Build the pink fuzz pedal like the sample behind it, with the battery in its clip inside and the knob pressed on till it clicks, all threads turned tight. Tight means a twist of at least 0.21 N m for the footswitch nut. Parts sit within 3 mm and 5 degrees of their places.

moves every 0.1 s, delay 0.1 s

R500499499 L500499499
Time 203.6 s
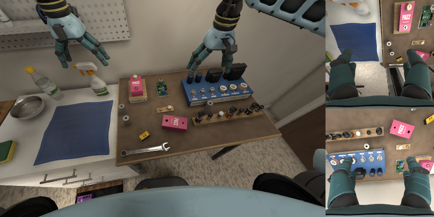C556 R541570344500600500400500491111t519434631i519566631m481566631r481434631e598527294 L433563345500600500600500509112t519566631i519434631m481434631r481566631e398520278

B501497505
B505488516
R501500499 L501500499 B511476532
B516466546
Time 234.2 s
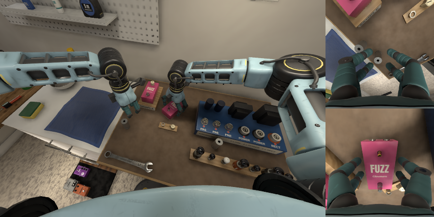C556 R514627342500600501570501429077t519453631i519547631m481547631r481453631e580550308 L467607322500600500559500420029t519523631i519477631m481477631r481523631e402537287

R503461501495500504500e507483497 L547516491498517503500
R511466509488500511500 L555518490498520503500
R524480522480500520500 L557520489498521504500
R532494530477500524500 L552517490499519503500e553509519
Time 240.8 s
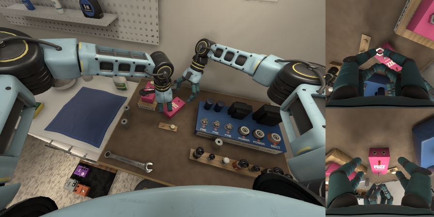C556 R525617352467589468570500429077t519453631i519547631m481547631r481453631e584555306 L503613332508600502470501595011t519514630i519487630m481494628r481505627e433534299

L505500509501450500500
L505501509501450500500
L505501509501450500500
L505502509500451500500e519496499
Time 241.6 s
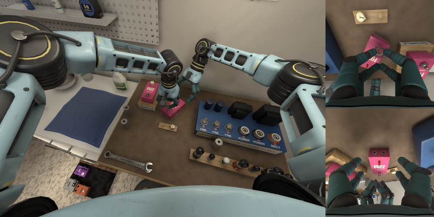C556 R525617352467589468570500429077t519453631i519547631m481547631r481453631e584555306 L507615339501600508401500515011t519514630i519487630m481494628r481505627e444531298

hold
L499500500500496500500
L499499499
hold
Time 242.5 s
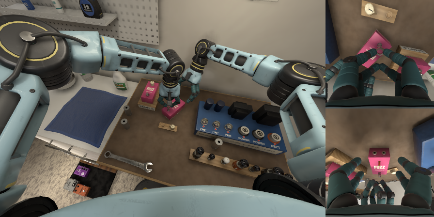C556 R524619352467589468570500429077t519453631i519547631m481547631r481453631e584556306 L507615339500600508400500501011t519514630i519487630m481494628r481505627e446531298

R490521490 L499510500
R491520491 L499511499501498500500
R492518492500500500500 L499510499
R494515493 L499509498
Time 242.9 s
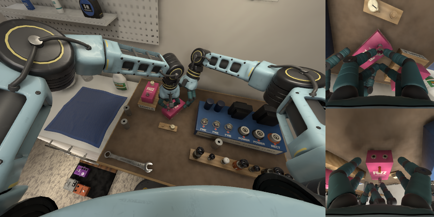C556 R521627349467589468570500429077t519453631i519547631m481547631r481453631e583559306 L507620340500600509400500496011t519514630i519487630m481494628r481505627e447532298

R495512494 L499508499500500500500
L499507499
R498503497 L499507499
hold
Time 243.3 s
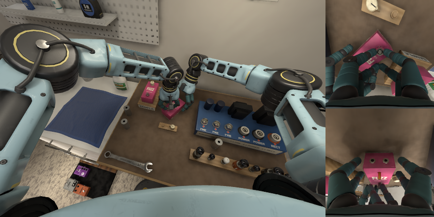C556 R520629348467589468570500429077t519453631i519547631m481547631r481453631e582560306 L507622340500600508400500496011t519514630i519487630m481494628r481505627e447534298

hold
hold
Rt500507500i500494500m500494500r500506500 Lt500491497i500514495m500507497r500492497
Rt500513500i500488500m500487500r500512500 Lt500497499i500505498m500503499r500497499
Ri500488500 Lt500501500i500499500m500499500r500501500
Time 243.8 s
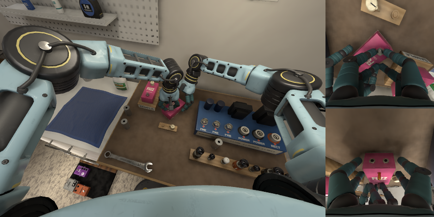C556 R520629348467589468570500429066t519459631i519542631m481542631r481458631e582560306 L507623340500600508400500496012t519514630i519486631m481494628r481506628e447534299

Rt500504500i500493500m500493500r500507500 Lt500503500i500497500m500497500r500503500
Rt500513498i500480497m500480497r500520497 Lt500503500i500497500m500497500r500503500
Rt500525494i500463489m500463489r500537489
Rt500532490i500454481m500454481r500546481 Lt500502500i500498500
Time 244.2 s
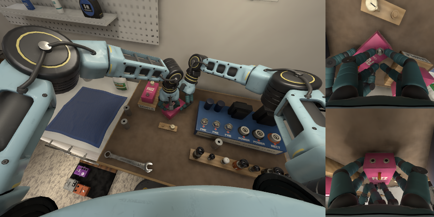C556 R520629348467589468570500429053t519465630i519535631m481535631r481465631e582560306 L507623340500600508400500496018t519518630i519483631m481490628r481509628e447534299

R499499499t500528492i500459484m500459484r500541484
Rt500522495i500465489m500465489r500534489
Rt500517497i500471492m500471492r500527493
Rt500514498i500476495m500476495r500522495 L499499499i500499500
Rt500512498i500479495m500479495r500520496 L499498499
Ri500480496m500480496r500519496 L499497499
Rr500520496 L499495499m500496501r500505501
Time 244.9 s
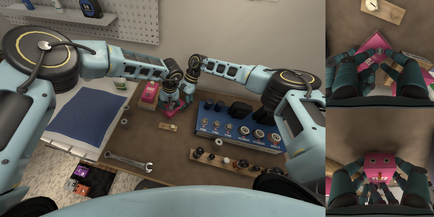C556 R520629348467589468570500429054t519465630i519535631m481535631r481465631e582560306 L506622340500600509400500496020t519519630i519482630m481490628r481509628e447534298

Rt500514498i500477495m500477495r500522496 L499493499m500493502r500507502
Rt500515497m500476494r500523495 L500491499m500493502r500508502
Ri500476494 L500491498i500499501m500494502r500506502
Rt500515498i500476495 L500492498
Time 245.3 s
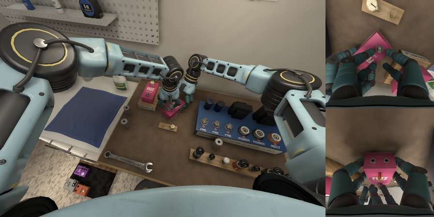C556 R520629348467589468570500429054t519465630i519535631m481535631r481465631e582560306 L507620340500600509400500496021t519519630i519482631m481484630r481517630e447533298

Ri500477495m500477495 L499494499t500500501
L499496499
Lr500501500
R499500499 Lm500499500
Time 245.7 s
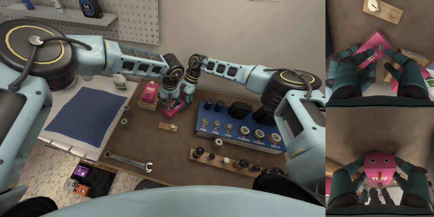C556 R520630348467589468570500429054t519465630i519535631m481535631r481465631e582560306 L507618340500600509400500496022t519519631i519481631m481481631r481519631e447532298

hold
Rt500514498r500522496
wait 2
L499499498500496500500t500495499i500505499m500504500r500496500
L498499497500492500500
L497499497500489500500t500496500i500505500m500504500r500496500
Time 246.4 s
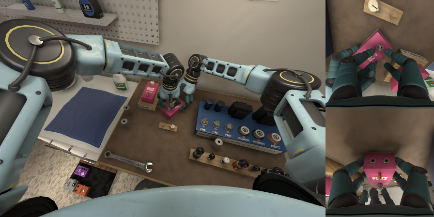C556 R520630348467589468570500429054t519465630i519535631m481535631r481465631e582561306 L506618339500600508400500492015t519515631i519484631m481483631r481516631e447532298

L497500498500488500500t500492497i500513495m500512495r500488495
Lt500500501i500501500m500502500r500498500
L499500500t500501501r500501501
L499501500
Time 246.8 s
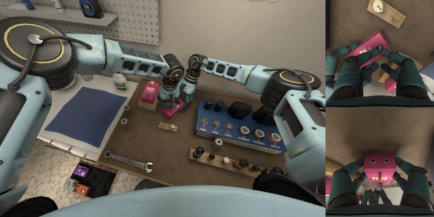C556 R520630348467589468570500429054t519465630i519535631m481535631r481465631e582561306 L506618339499600508402500481008t519513631i519489630m481488630r481512630e447531298

L499503499
L499507499
L499510499
L499509499
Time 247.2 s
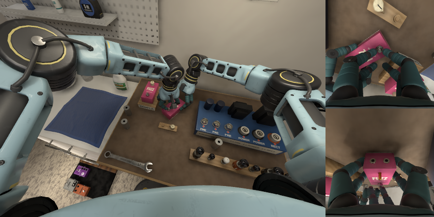C556 R520630348467589468570500429054t519465630i519535631m481535631r481465631e582561306 L506621339499600508402500481011t519513631i519486631m481487631r481514631e448533298

L500507499500502500500
L502504499500514500500
L504503499500528500500
L506502498500546500500
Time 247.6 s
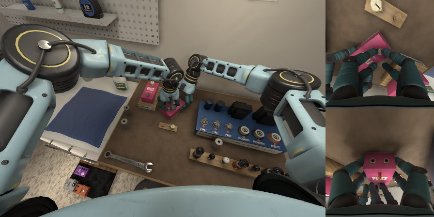C556 R520630348467589468570500429054t519465631i519535631m481535631r481465631e582561306 L507622339500600508400500502014t519515632i519485631m481487631r481514631e448534299

L508501497500559500500t500499499
L508500495500567499500i500502500
L508500494500570499500i500503500
L507500492500570499500
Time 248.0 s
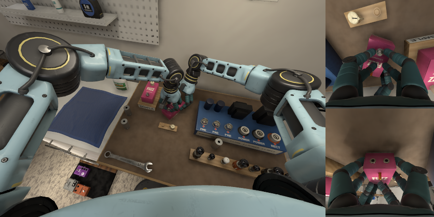C556 R520629348467589468570500429054t519465631i519535631m481535631r481465631e582561306 L510622338505600506423500564015t519515631i519484632m481487631r481514631e445538300

L505500491501570500500t500498499
L503500489501570499500i500504499
L501500489500570500500t500497499
L499501489500570500500t500497500
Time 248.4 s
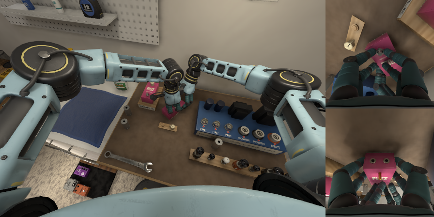C556 R520630348467589468570500429054t519465631i519535631m481535631r481465631e582561306 L511622335508600500497500600014t519515631i519485632m481487631r481514631e443542300

L497501489500570500500t500496499i500509497m500506498r500494498
L495501490500570499500t500491496i500516493m500513494r500486494
L493500491500570499500t500488495i500520491m500517492r500482492
L491500493500570500500t500491496i500516493m500510496r500490495
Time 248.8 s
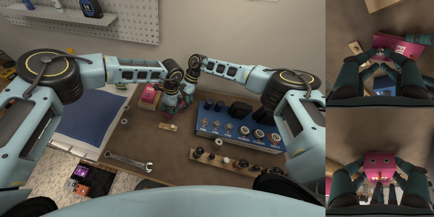C556 R520630348467589468570500429054t519465631i519535631m481535631r481465631e582561306 L510622332506600494573500569012t519514630i519486631m481494628r481506628e442546301

L490500494500570500500t500492497i500514494m500506498r500494497
L490500496499570500500t500493498i500513495m500505499r500495498
L489500498499570500500e501503500
L489501500500570500500m500504498r500496498e501500500
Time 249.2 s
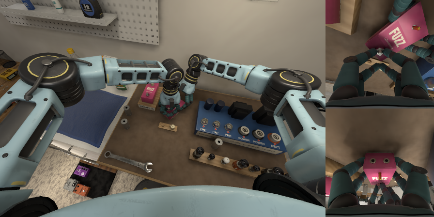C556 R520630348467589468570500429054t519465631i519535631m481535631r481465631e582561306 L506622330499600492600500492012t519514631i519486631m481494629r481506628e441547301

L490501502500570500500t500494498i500511496m500503499r500497499
L491500504500570500500t499496498i500509497m500500499r500499499
L492500506500570500500t499497499i500507498m500499500r500501500
L494501507500570500500i500506498m500498500
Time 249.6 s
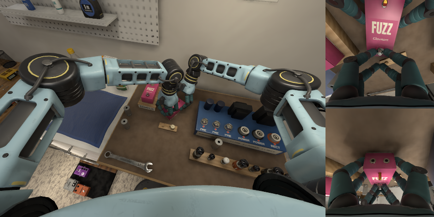C556 R520630348467589468570500429054t519465631i519535631m481535631r481465631e582561306 L503623333493600496551500414013t518515631i519486631m481493629r481508629e441547301

L496501508500570500500t500495498i500509496m500502499r500498499
L498501509500570500500t500492497i500514494m500506497r500494497
L500501509500569501500t500491496i500516493m500509496r500491496
L501500507500561501500t500489496i500520492m500511495r500489495
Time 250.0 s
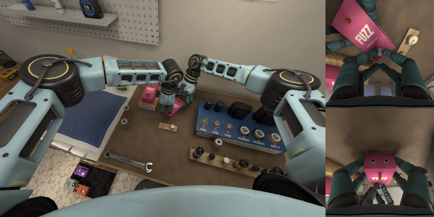C556 R520630348467589468570500429054t519465631i519535631m481535631r481465631e582561306 L502623336492600502481500402012t519514630i519486631m481494628r481506628e441548301

L502500505500550501500t500488495i500521490m500512494r500487494
L501497503500531500500t500488495i500522489m500513493r500487493
L500494501500515500500t500489496i500521491m500512494r500488494
L499494500t500496499i500512495m500507497r500493497
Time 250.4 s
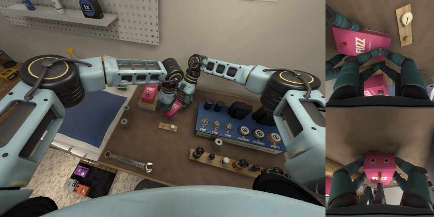C556 R520630348467589468570500429054t519465631i519535631m481535631r481465631e582561306 L503622337493600505440500420001t519509628i519492629m481494628r481505628e441548301

L499493499
Lt500499499i500507497m500504498r500497498
Lt500502501i500502500m500498501r500502501
Lt500505502i500497501m500493503r500507503
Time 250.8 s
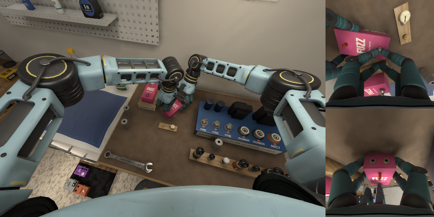C556 R520630348467589468570500429054t519465631i519535631m481535631r481464631e582561306 L503620337493600505439500421004t519511629i519490630m481493628r481507628e440547301

hold
hold
Lt500500501i500498501m500497501r500503501
L499499499500498500500t500499500i500498500
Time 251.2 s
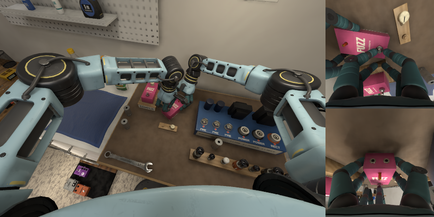C556 R520630348467589468570500429054t519465631i519535631m481535631r481464631e582561306 L503620337493600505439500420011t519514631i519487631m481487631r481513631e440547301

L498499498500486500500i500498500
L498499495500470500500i500499500
L497500492500452500500
L498500490500440500500e501498499
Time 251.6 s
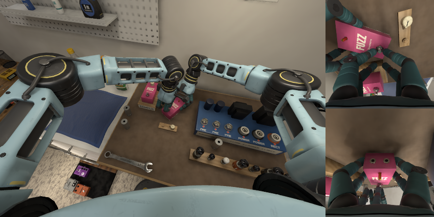C556 R520630348467589468570500429054t519465631i519535631m481535631r481465631e582561306 L503620336492600503466500406012t519514631i519486631m481487631r481513631e441547301

L499500489500433500500e503498500
L501499489500429500500e502499500
L503499489500428500500e502498500
L505499490500428500500e502498500
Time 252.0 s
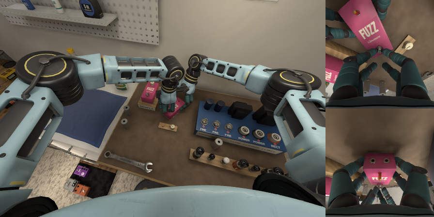C556 R520630348467589468570500429054t519465631i519535631m481535631r481465631e582560306 L503620332493600495556500417012t519514631i519486631m481486631r481513631e441546301

L506499492500428500500e501499500
L508499493500428500500
L509500495500428500500
L509500497500429500500
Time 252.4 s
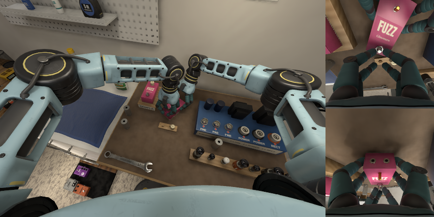C556 R520629348467589468570500429054t519465631i519535631m481535631r481465631e582560306 L506620330498600492598500478012t519514631i519486631m481486631r481513631e441545301

L509500500500429500500
L509499502500428500500
L508499504500428500500
L507499506500428500500
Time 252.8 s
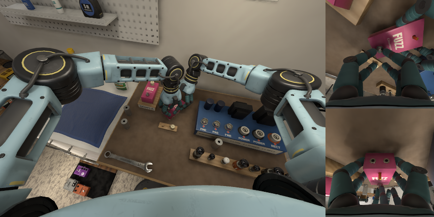C556 R520629348467589468570500429054t519465631i519535631m481535631r481465631e582560306 L509620331505600493580500560012t519514631i519486631m481486631r481513631e441544300

L505499508500428500500
L504500509500428500500e506491499
L502500509500429500500e506488498
L499499509500429500500
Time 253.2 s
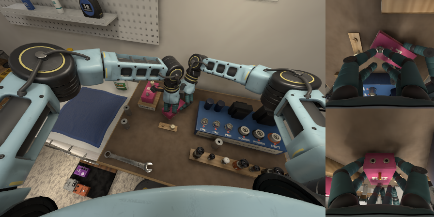C556 R520629348467589468570500429054t519465631i519535631m481535631r481465631e582560306 L511620334508600499507500600012t519514631i519486631m481486631r481513631e443541300

L497499509500428500500
L494499508500428500500
L492499507500428500500
L491499506500430500500
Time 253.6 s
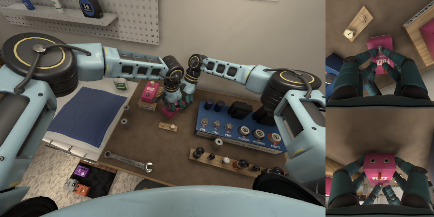C556 R520629348467589468570500429054t519465631i519535631m481535631r481465631e582560306 L510620338505600506421501562012t519514631i519486631m481486631r481513631e445536299

L492499504501438500500
L493500502500449500500
L495503500500468500500
L497506499
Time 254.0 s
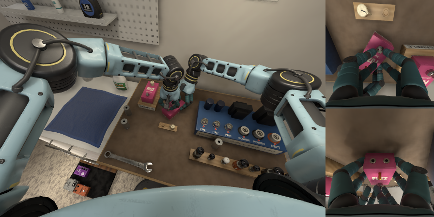C556 R520629348467589468570500429054t519465631i519535631m481535631r481464631e582560306 L507620339501600508401500513012t519514631i519486631m481486631r481513631e447534299

L498507499500495500500
L499506499500501500500
L501504499500515500500
L504502498500530500500
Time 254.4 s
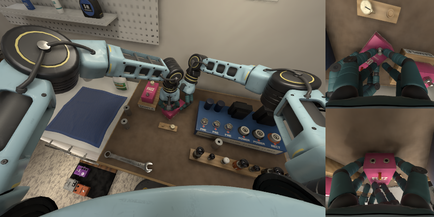C556 R520629348467589468570500429054t519465631i519535631m481535631r481464631e582560306 L507622339501600508401500514013t519514631i519485631m481486631r481513631e447535299

L506501496500548500500i500501500
L508501494501562500500t500499500i500502500
L508501492500570499500
L506501491500573499500t500498500
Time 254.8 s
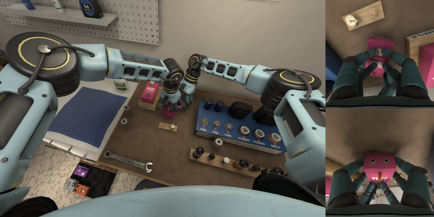C556 R520629348467589468570500429054t519465631i519535631m481535631r481465631e582560306 L510622338506600506430500571014t519515631i519485631m481486631r481513631e445538300

L504501490500573499500i500502499
L502501489500574499500
L500501488500574500500t499497500
L498501488500574499500i500503499
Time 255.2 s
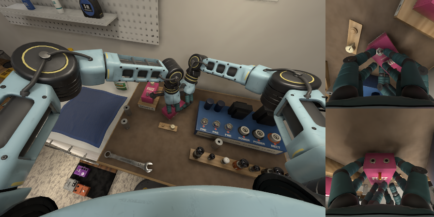C556 R520629348467589468570500429054t519465631i519535631m481535631r481465631e582560306 L511622334508600499510501600014t519515632i519485631m481486631r481513631e443543300

L496501489500574499500
L494502489500574499500t500498499e499508501
L491502491500573500500t500498499i500504499
L490501493499573500500
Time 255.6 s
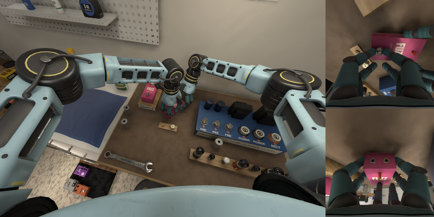C556 R520629348467589468570500429054t519465631i519535631m481535631r481464631e582560306 L509622331504600494583500556013t519514631i519485631m481486631r481513631e442545301

L489501495499574500500
L488501497499574500500i500505499
L488501500499574500500
L489501502499574500500
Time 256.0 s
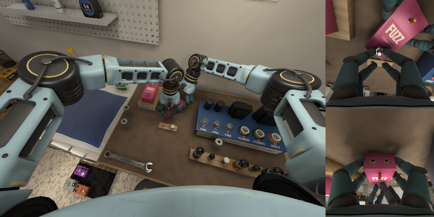C556 R520629348467589468570500429054t519465631i519535631m481535631r481465631e582560306 L506622331497600492596500473013t519514631i519485631m481486631r481513631e441547301

L490501505499574500500
L492502506500574500500i500506498
L494502508500573500500t499497499
L496502509500573500500e502499500
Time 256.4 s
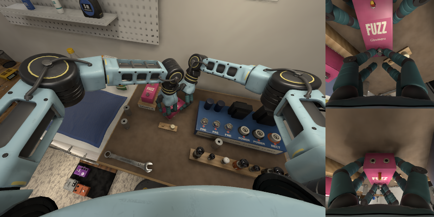C556 R520629348467589468570500429054t519465631i519535631m481535631r481465631e582560306 L503622333493600497541501409013t519514631i519485631m481486631r481513631e441547301

L498501509499574501500e503500500
L500501509500573501500i500506498e501501500
L501501508500564501500e500504500
L502501506500552500500e499504500
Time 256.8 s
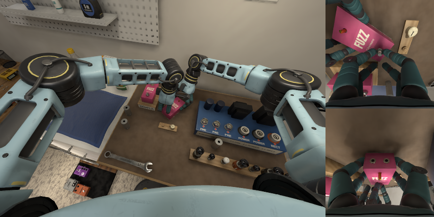C556 R520630348467589468570500429054t519465631i519535631m481535631r481464631e582561306 L503623337493600504452500412012t518514631i519485631m481486631r481513631e441547301

L501498503500533500500e499502500
L500495501500517500500t500497499i500507498
L499493500
L499493499t501498499
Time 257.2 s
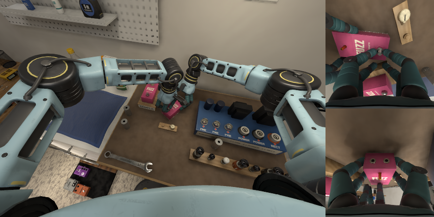C556 R520630348467589468570500429054t519465631i519535631m481535631r481465631e582561306 L503621338494600506434500424008t518512630i519488630m481486631r481513631e440547301

L499495499t501500500
Li500503499
hold
Lt500501501i500501500
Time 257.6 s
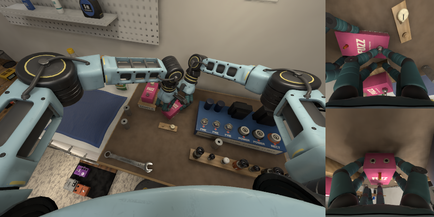C556 R520630348467589468570500429054t519465631i519535631m481535631r481464631e582561306 L503620338494600506434500425008t519513631i519489631m481486631r481513631e440547301

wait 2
L498500497500486500500i500500499
L497500495500469500500i500499500
L496500492500450500500
L497499490500438500500
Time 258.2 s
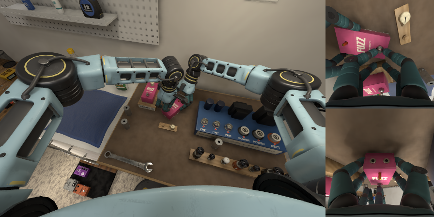C556 R520630348467589468570500429054t519465631i519535631m481535631r481464631e582561306 L503620337493600504452500412009t519514631i519488630m481486631r481513631e441547301

L498499489500431500500i500499500e503497500
L500499488500428500500
L503500489500427500500
L505499490500427500500
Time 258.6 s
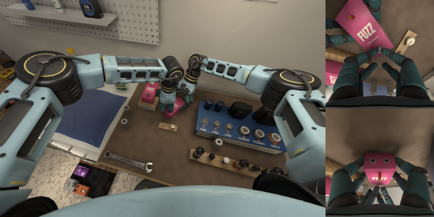C556 R520629348467589468570500429054t519465631i519535631m481535631r481464631e582560306 L503620333492600497532500405010t519514631i519487631m481486631r481513631e441546301

L507499491500426500500
L508499493500426500500
L509500495500427500500
L510500497500427500500
